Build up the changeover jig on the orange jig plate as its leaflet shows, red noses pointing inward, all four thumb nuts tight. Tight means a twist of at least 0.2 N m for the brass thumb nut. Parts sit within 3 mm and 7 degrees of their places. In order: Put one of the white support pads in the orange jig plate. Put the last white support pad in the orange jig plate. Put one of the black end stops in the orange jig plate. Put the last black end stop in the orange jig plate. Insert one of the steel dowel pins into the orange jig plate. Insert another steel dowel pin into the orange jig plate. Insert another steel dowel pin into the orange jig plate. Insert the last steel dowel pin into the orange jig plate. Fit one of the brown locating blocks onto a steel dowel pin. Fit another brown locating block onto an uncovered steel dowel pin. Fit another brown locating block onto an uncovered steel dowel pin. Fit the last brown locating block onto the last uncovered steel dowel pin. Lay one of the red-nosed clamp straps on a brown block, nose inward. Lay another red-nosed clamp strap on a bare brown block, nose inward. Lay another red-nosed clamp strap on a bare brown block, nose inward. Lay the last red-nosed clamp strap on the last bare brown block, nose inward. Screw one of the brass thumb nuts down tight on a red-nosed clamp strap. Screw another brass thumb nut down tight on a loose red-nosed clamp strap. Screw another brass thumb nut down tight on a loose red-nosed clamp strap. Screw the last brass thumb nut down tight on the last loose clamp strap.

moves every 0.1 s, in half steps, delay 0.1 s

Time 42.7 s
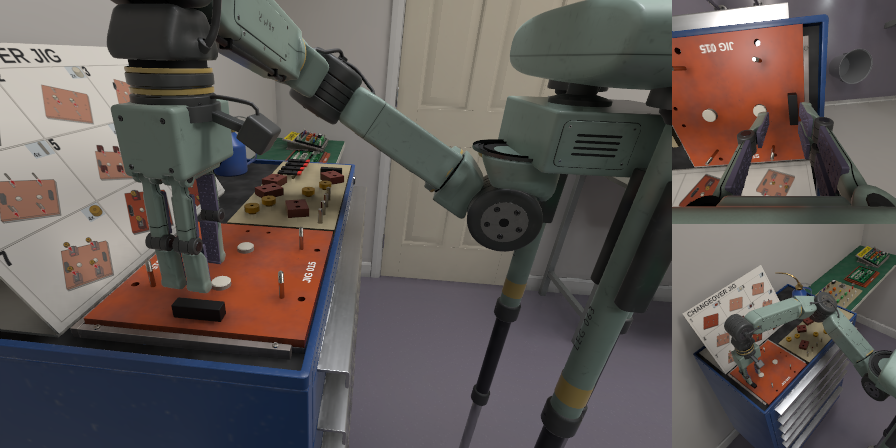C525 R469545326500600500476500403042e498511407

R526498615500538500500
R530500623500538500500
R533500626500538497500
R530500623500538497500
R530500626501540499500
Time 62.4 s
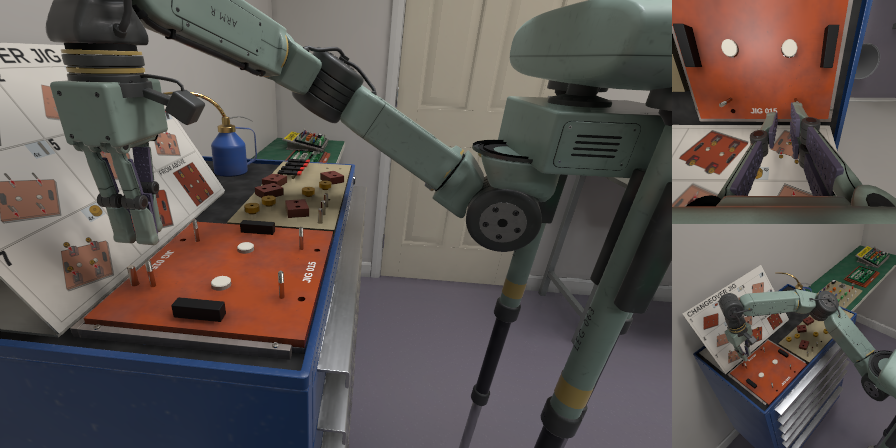C525 R452543341500600500489500401017e501510415

R585498582
R585500582
R585500582
R585500582
R585500582
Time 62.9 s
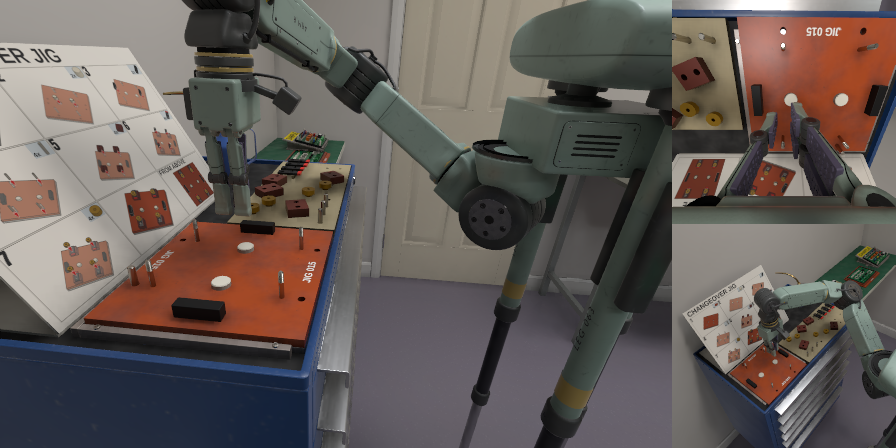C525 R474542363499600500489499401017e517511441

R582502579e568514574
R570508565
R555514552
R537514536
R521510521
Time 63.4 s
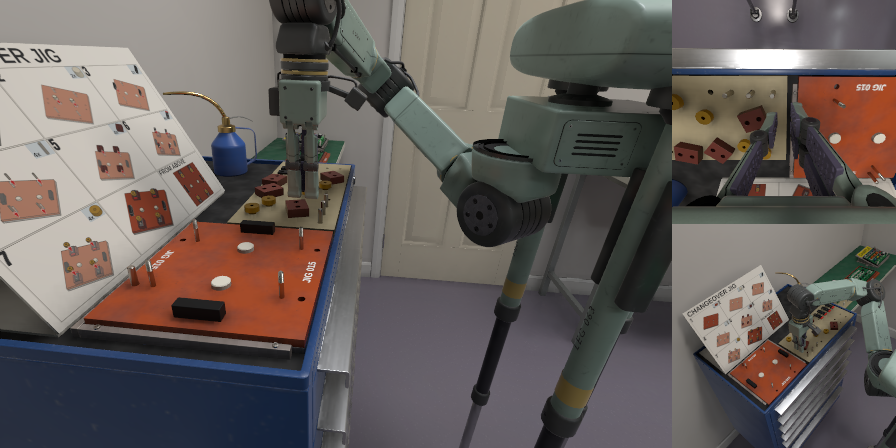C525 R493545380499600500489499401017e531516456

R509506508
hold
hold
R500500500
hold
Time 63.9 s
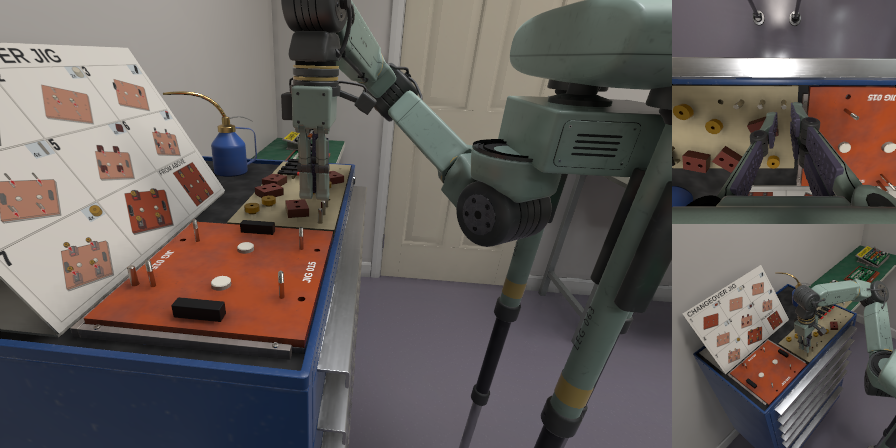C525 R495546381500600500489500401017e532517457

hold
R501510501
R503520500
R501526499
R500526500
R500522500
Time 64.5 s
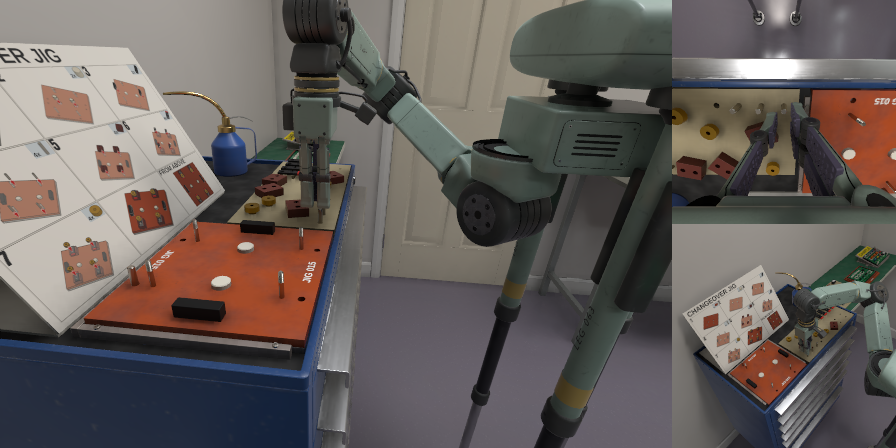C525 R495550381500600500489500401017e532519458

R500518500
R500514500
R500512500
R500508500
hold
